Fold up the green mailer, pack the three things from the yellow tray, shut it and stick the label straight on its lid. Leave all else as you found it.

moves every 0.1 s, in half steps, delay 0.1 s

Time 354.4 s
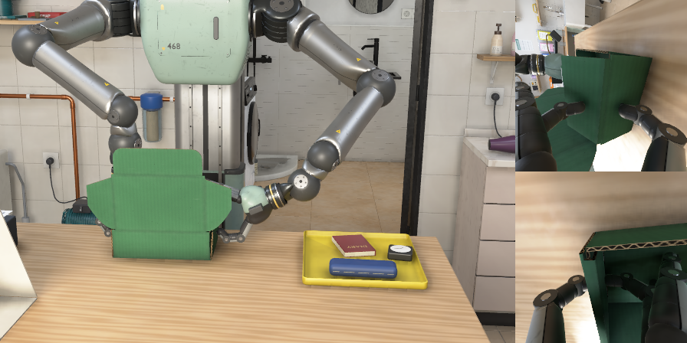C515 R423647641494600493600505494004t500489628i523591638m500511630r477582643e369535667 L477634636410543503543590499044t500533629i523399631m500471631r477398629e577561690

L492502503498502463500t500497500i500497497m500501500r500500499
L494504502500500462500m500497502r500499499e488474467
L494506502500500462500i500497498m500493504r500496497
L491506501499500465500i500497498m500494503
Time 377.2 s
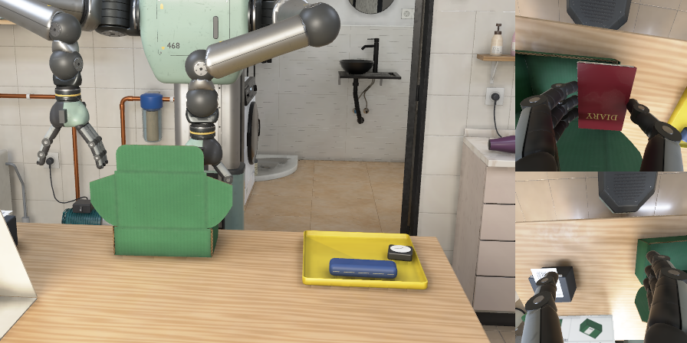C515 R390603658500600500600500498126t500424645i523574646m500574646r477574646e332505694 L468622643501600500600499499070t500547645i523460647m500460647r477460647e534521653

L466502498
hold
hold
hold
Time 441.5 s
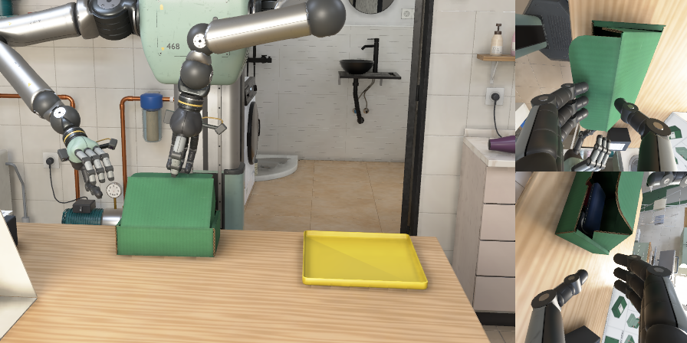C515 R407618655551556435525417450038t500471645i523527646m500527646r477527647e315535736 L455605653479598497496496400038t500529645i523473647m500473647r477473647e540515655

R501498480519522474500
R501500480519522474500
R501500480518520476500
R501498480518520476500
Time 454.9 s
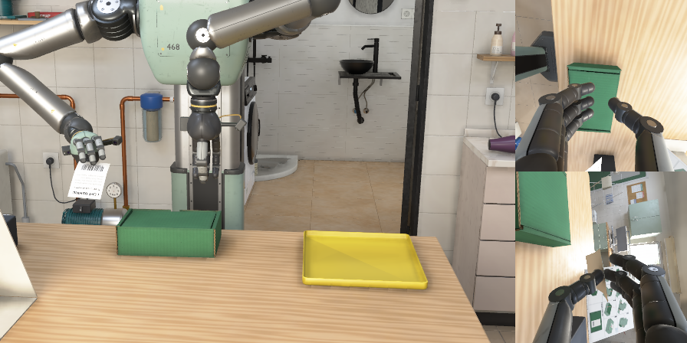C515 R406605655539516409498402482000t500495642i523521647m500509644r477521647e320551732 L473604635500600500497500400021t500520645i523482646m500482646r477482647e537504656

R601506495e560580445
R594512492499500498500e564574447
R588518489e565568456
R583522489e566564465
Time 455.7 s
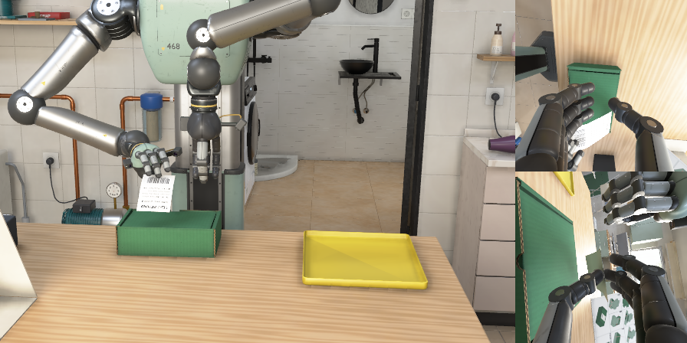C515 R445612650539514409495402482000t500495642i523521647m500509644r477521647e347581715 L473604635500600500497500400021t500520645i523482646m500482646r477482647e537503655

R499500503
hold
R499502503
R501514509501500497500e500508514
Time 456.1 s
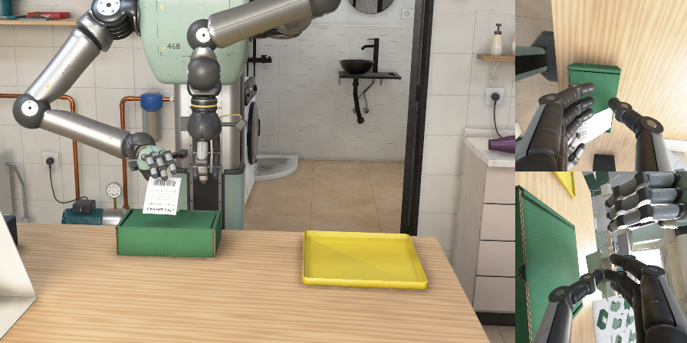C515 R447612650539514409495402482000t500495642i523521647m500509644r477521647e349582714 L473604635500600500497500400021t500520645i523482646m500482646r477482647e537503655

R500528514502502496500e502518529
R497532514508504497500e501512523
R498528508515502498500
R500522504521500499500
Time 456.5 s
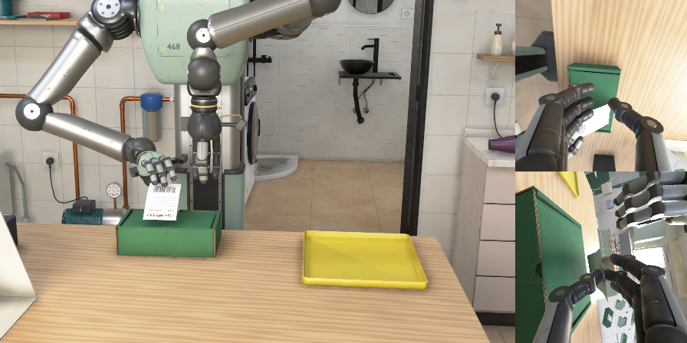C515 R447617652538516409493402479000t500495642i523521647m500509644r477521647e349585719 L473604635500600500497500400021t500520645i523482646m500482646r477482647e537504656

R499520503526500500500
R501516502528500499500
R499512503528500499500
R500506504519500500500
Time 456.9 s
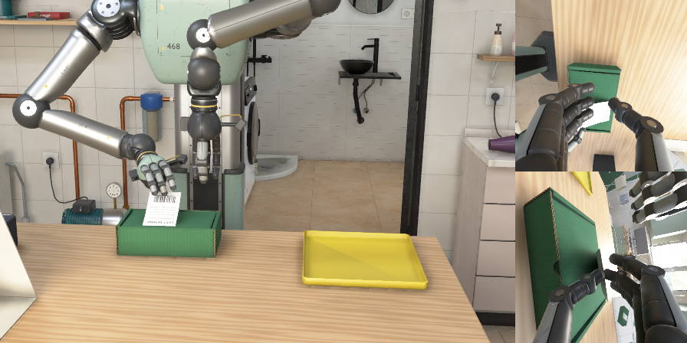C515 R447623652538532413491408462000t500495642i523521647m500509644r477521647e347582718 L473604635500600500497500400021t500520645i523482646m500482646r477482647e537503655

hold
hold
L471514495498500501500
L439528487496500500500
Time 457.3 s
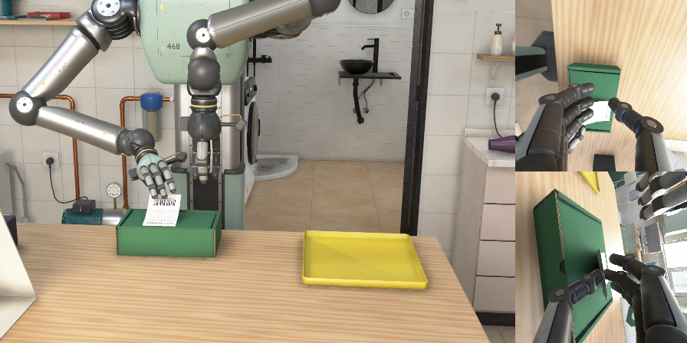C515 R447624652538539416491411455000t500495642i523521647m500509644r477521647e346581717 L473604635500600500497500400021t500520645i523482646m500482646r477482647e537503655

L425534484496500500500
L423532483494500502500
L426534485492500503500
L433538488
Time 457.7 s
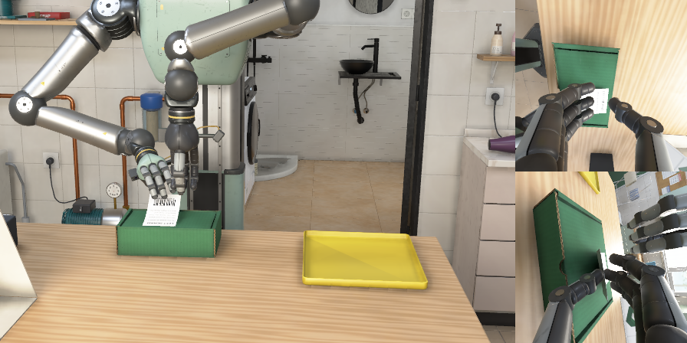C515 R447624652538539416491411455000t500495642i523521647m500509644r477521647e346581717 L458611631499600497497497400021t500520645i523482646m500482646r477482647e523509653

L456546495497500502500
L481554500
L496552505
L500542504e487522499
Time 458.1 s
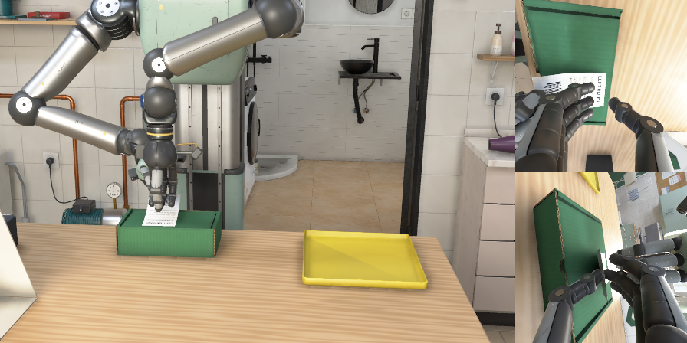C515 R446624652539539416491411455000t500495642i523521647m500509644r477521647e346581717 L447621629499600495497495400021t500520645i523482646m500482646r477482647e512517652

L502532503
L502526503
L502524503
L502526503r500499500
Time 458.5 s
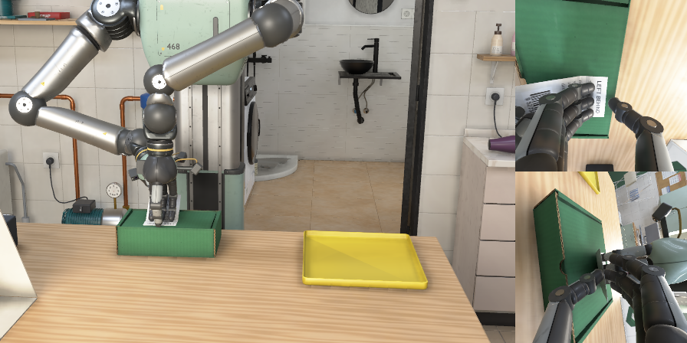C515 R447624652538539416491411455000t500495642i523521647m500509644r477521647e346581717 L447629629498600494497494400020t500520645i523482646m500482646r477483647e510521652

L503526501
Lt500499500i500498502m500498502r500497501
Li500497503
Lm500497503r500496502
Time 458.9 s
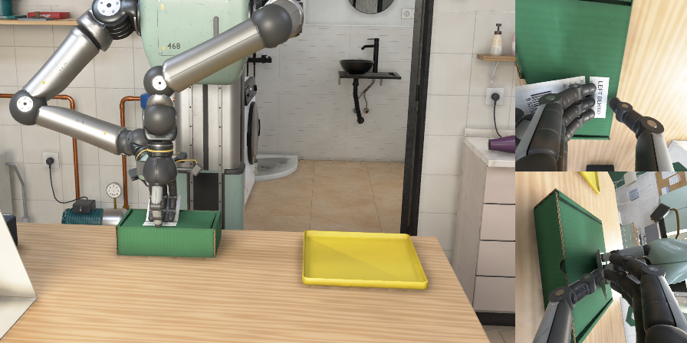C515 R447624653538539416491411455000t500495642i523521647m500509644r477520647e346580716 L447629630498600495497495400020t500521645i523484644m500484645r477484645e509521652

Rt500503499m500495498 Lt500498500i500496504r500495502
Rt500501499m500498499 Lm500496503
Rt500499500m500501500 Li500495504r500494503
Ri500501500r500501500 Lt500498500i500495504m500496504
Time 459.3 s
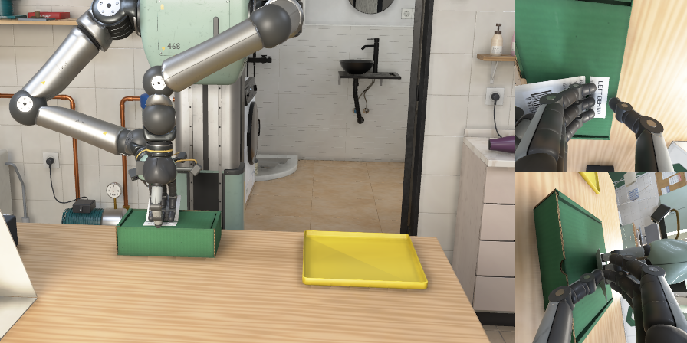C515 R447624653538539416491411455000t500495642i523521647m500509645r477520647e346580716 L447629630499600495497495400020t500521645i523484645m500484645r477484645e509522652

Rt500499500i500502500m500501500r500502500 Lr500494503
Rt500499500m500501500 Lt500498500i500494505m500495504r500493503
Rt500497500i500504500m500503500r500504500 Lt500498499i500494504
Rt500488501i500507500m500508501r500507500 Li500493504
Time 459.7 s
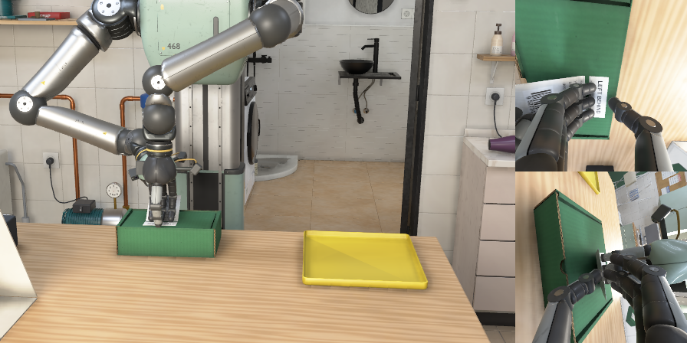C515 R447624653538539416491411455000t500493643i523522647m500510645r477522647e346580716 L447629630499600495497495400019t500520645i523484646m500483646r477483646e509521652

R502498499t500478501i500509500m500513501r500509500 Lt500500499r500493502
Rt500472501i500511500m500515502r500511500 Lt500501500m500494503
Rt500469500i500512500m500515501r500515500 Li500492504
Rt500474499i500508500m500511501r500517500 Li500492503
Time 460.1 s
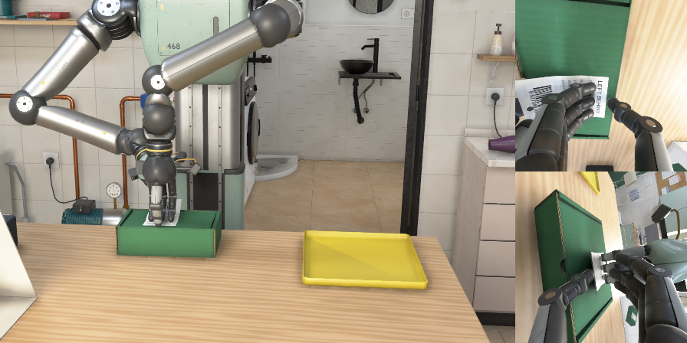C515 R446624653538539416491411455026t500477644i523531647m500521646r477528646e346580717 L447629629499600495497495400018t500519644i523484647m500483647r477482647e509521652

Rt500480499i500504500m500507500r500517500 Lm500494502
Ri500500499r500517500 Li500492503r500494501
Rt500488500i500498500m500502500r500516501
Rr500514501
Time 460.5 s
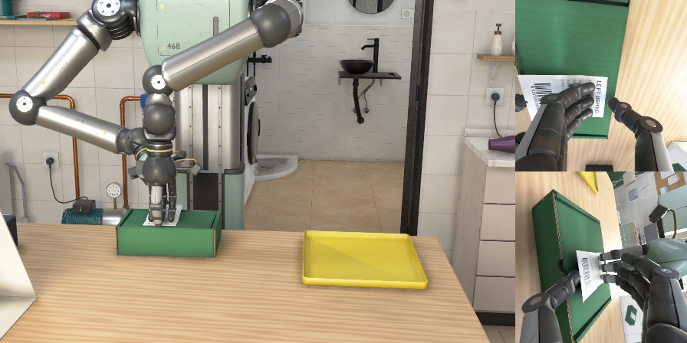C515 R446623653538538416491411456053t500461643i523538647m500532646r477537645e346580717 L447629629499600496498496400020t500519645i523482647m500482647r477481647e509521652

Rt500491501i500497500
Rt500492501i500497500 Lr500496501
Rt500493502i500497500r500509502 Li500493503
Rt500494502 Lm500496502
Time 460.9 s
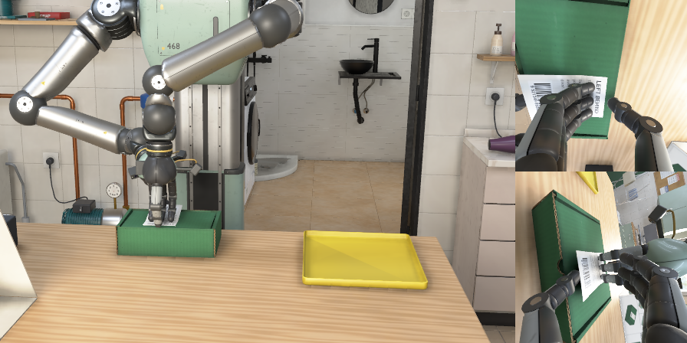C515 R446623653538538416491411456054t500460643i523535647m500533646r477542645e346581717 L447629629499600496498496400020t500519645i523482647m500481647r477481647e509521652

Rt500494502r500507502 Lr500497500
Rt500494501r500506501
Rt500495501r500505501 Li500492503
Rr500504501 Lm500496502
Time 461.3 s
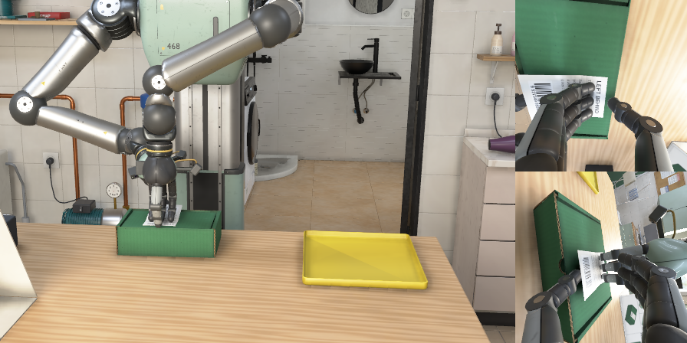C515 R446623653538538416491411456053t500462645i523533647m500533646r477543647e346581717 L447629629499600496498496400020t500519645i523482646m500481647r477481647e509522652

Rt500496501r500503501 Lr500497500
Rt500496501r500502501
Rt500497501
Rt500498501r500501501
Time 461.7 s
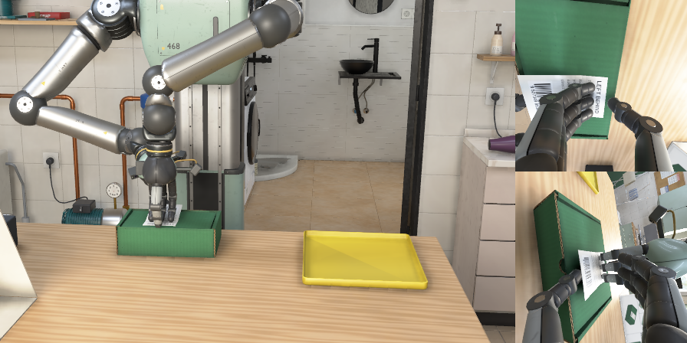C515 R446623653538538416491411456052t500462645i523533647m500533646r477543647e346581717 L447629629499600496498496400020t500519645i523482646m500482646r477481646e509522652

Rr500500501 Lr500497500
Rt500498500 Lr500497501
Rt500499500r500499501 Li500491504
Lr500497501
Rt500500499r500498501
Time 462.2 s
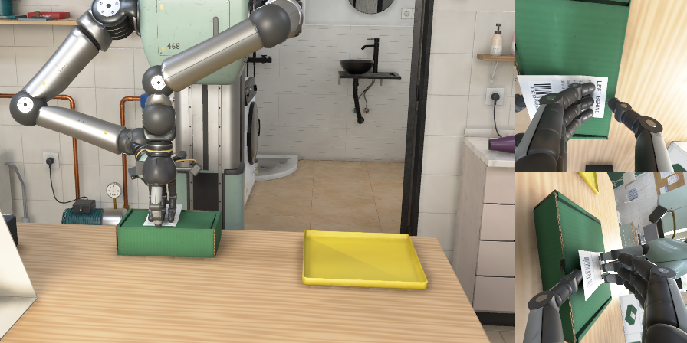C515 R446623653538538416491411456052t500463646i523533647m500533646r477543647e346581717 L447629629499600496497496400020t500519645i523482646m500482646r477482646e509522652

Rr500497501 Lm500496503
Rt500500499
Rt500501499r500496501 Li500490504
Rr500495501
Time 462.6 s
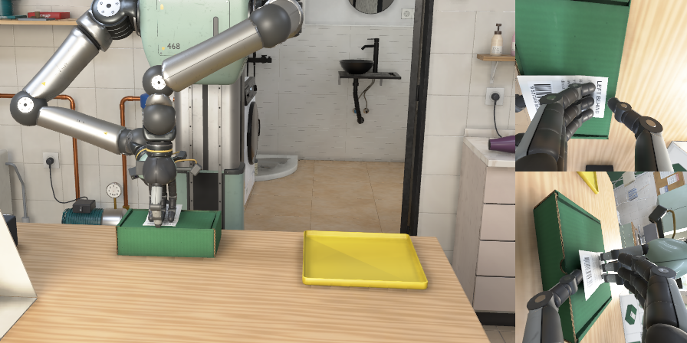C515 R446623653538538415491411456051t500463645i523533647m500533646r477543647e346581717 L447629629499600496497496400019t500519645i523483646m500482646r477482646e509522652

Rt500502500
Rr500494501
hold
Rr500494501 Li500489505r500496501
